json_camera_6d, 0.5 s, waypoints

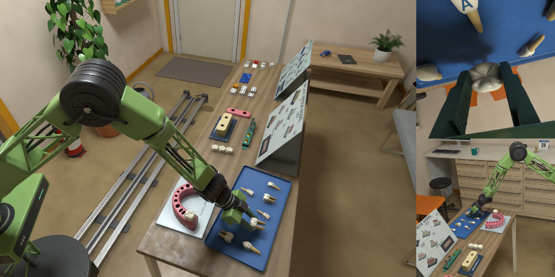R 169 318 949, 67 65 35, 32 -68 66, 37. Base. Camera 913, 0 -74 -68
{"arm": {"position": [0.169, 0.318, 0.949], "rotation": [-0.667, 0.333, 0.667, 0.321, -0.678, 0.661], "gripper": 0.037}, "base": [0.000, 0.000, 0.000]}

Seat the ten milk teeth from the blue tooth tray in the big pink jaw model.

{"arm": {"position": [0.108, 0.248, 0.964], "rotation": [-0.607, -0.301, 0.736, 0.614, -0.765, 0.194], "gripper": 0.001}, "base": [0.000, 0.000, 0.000]}
